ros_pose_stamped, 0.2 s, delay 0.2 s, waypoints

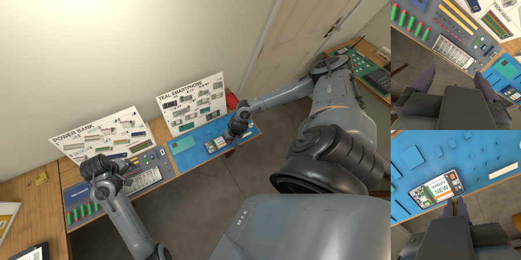R 218 -405 89, 0 0 -100, -64 -77 0, 12. L 495 87 221, 0 0 -100, 0 -100 0, 94. Base. Head -52 66. Camera 197 -47 902, 25 -32 -91, -79 -62 0
right_pose: {position: {x: 0.2179, y: -0.4048, z: 0.0894}, orientation: {x: 0.941, y: -0.339, z: -0.002, w: 0.001}}
right_gripper: {position: 0.0123}
left_pose: {position: {x: 0.4952, y: 0.0868, z: 0.2213}, orientation: {x: 1.000, y: 0.000, z: 0.000, w: 0.000}}
left_gripper: {position: 0.0940}
base: {forward: 0.0000, left: 0.0000, turn_left: 0.000}
head: {pan: -0.906, tilt: 1.152}

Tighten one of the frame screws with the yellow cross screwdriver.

right_pose: {position: {x: 0.2184, y: -0.4053, z: 0.0886}, orientation: {x: 0.908, y: -0.419, z: -0.002, w: 0.001}}
right_gripper: {position: 0.0081}
left_pose: {position: {x: 0.4953, y: 0.0862, z: 0.2213}, orientation: {x: 1.000, y: 0.000, z: 0.000, w: 0.000}}
base: {forward: 0.0001, left: -0.0004, turn_left: -0.001}
head: {pan: -0.898, tilt: 1.152}
